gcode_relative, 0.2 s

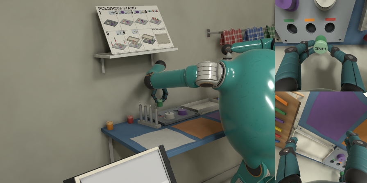R 464 -180 181, -1 0 -100, -73 68 1, 126, tips 0 -75 146, 12 74 147, -12 74 147. L 628 236 113, 14 2 -99, -15 99 0, 30, tips 0 24 145, 12 -24 147, -12 -23 146. Base. Camera -974 928 558, 93 -31 -21, -33 -94 -7

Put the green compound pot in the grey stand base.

T2 G91 G1 X0.6 Y-31.6 Z-2.7 A-0.4 B0.1 C-0.8 S14.8
